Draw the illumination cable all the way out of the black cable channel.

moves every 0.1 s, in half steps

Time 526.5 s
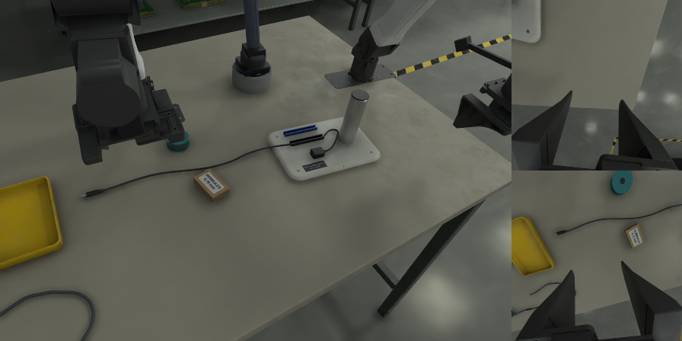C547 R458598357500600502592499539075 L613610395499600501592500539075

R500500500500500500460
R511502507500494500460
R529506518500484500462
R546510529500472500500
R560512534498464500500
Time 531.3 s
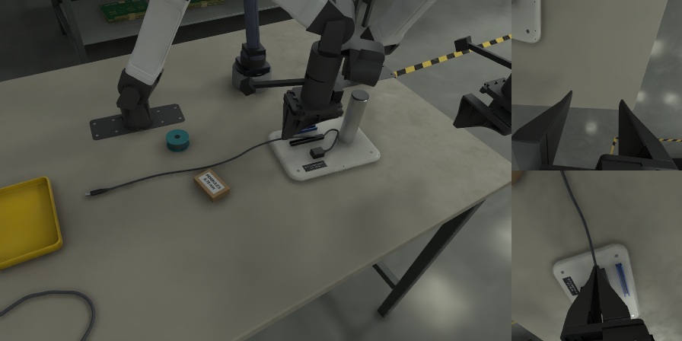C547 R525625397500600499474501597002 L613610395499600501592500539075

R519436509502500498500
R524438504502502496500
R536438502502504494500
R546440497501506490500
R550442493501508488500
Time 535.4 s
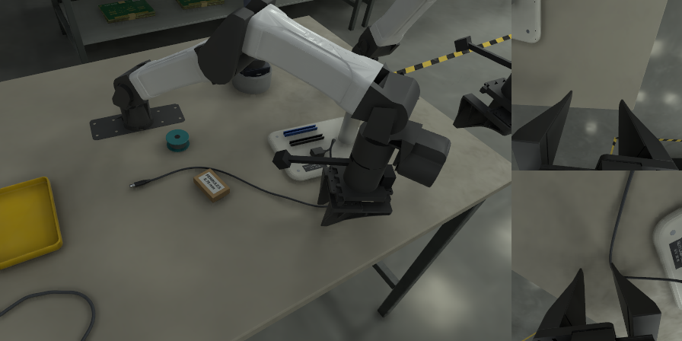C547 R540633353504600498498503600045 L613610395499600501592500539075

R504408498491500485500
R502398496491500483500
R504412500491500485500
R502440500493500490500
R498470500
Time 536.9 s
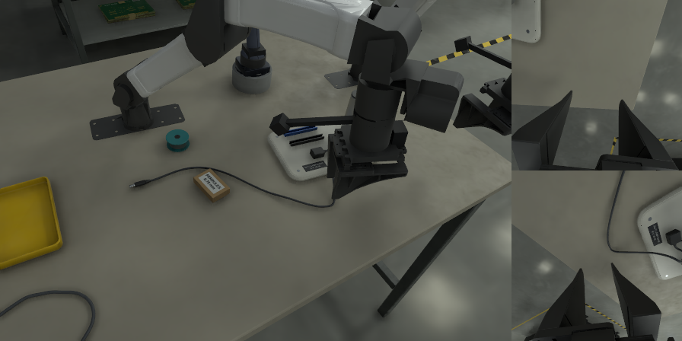C547 R541614353514599491499509600045 L613610395499600501592500539075

hold
hold
hold
hold
hold
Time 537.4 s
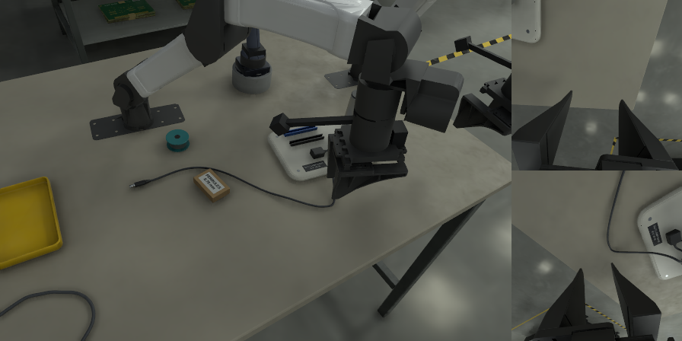C547 R541614353514599491499509600045 L613610395499600501592500539075

done
